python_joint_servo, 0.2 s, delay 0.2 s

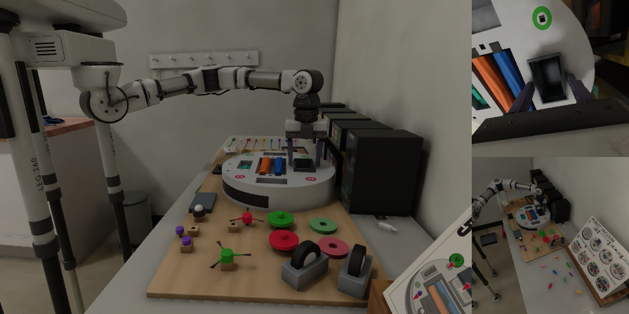R joints -50 100 94 88 80 86 55, 804 64 99, 1 0 -100, 100 -3 1, 67. Torso joints 638. Base. Camera 720 -696 339, -15 95 -29, 99 15 -2
arm.servo_j([-0.880, 1.741, 1.637, 1.533, 1.403, 1.509, 0.955])
arm.gripper.move(0.067)
torso.move(0.638)
base.move(0.000, 0.000, 0.000)

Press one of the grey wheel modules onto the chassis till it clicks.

arm.servo_j([-0.781, 1.781, 1.598, 1.550, 1.362, 1.552, 0.946])
arm.gripper.move(0.032)
